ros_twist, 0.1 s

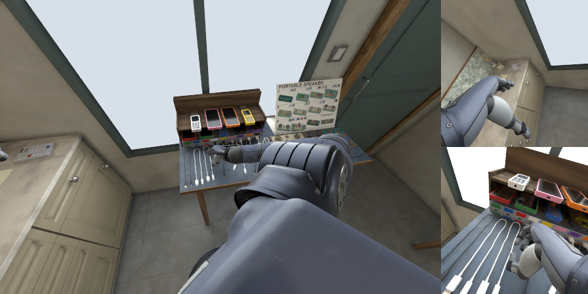R 411 -397 44, 30 28 -91, 74 -67 4, 8, tips 17 31 106, 18 64 108, 6 43 74, -10 40 66, -21 39 59. L 607 60 455, 0 0 -100, -100 0 0, 96, tips 15 12 123, 21 -106 124, 4 -106 125, -13 -107 122, -28 -104 102. Base. Head -53 50. Camera 97 -62 691, 39 -51 -76, -79 -61 0

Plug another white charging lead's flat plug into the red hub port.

right_twist: {linear: {x: -0.026, y: 0.075, z: 0.003}, angular: {x: 0.04, y: 0.00, z: 1.38}}
right_gripper: {position: 0.008}
right_thumb: {thumb_x: 0.000, thumb_y: 0.000, thumb_z: 0.000}
right_index: {index_x: 0.000, index_y: 0.000, index_z: 0.000}
right_middle: {middle_x: 0.000, middle_y: 0.000, middle_z: 0.000}
right_ring: {ring_x: 0.000, ring_y: 0.000, ring_z: 0.000}
right_little: {little_x: 0.000, little_y: 0.000, little_z: 0.000}
left_twist: {linear: {x: 0.000, y: 0.000, z: 0.000}, angular: {x: 0.00, y: 0.00, z: 0.00}}
left_gripper: {position: 0.096}
left_thumb: {thumb_x: 0.000, thumb_y: 0.000, thumb_z: 0.000}
left_index: {index_x: 0.000, index_y: 0.000, index_z: 0.000}
left_middle: {middle_x: 0.000, middle_y: 0.000, middle_z: 0.000}
left_ring: {ring_x: 0.000, ring_y: 0.000, ring_z: 0.000}
left_little: {little_x: 0.000, little_y: 0.000, little_z: 0.000}
cmd_vel: {linear: {x: 0.000, y: 0.000}, angular: {z: 0.00}}
head: {pan: 0.00, tilt: 0.00}
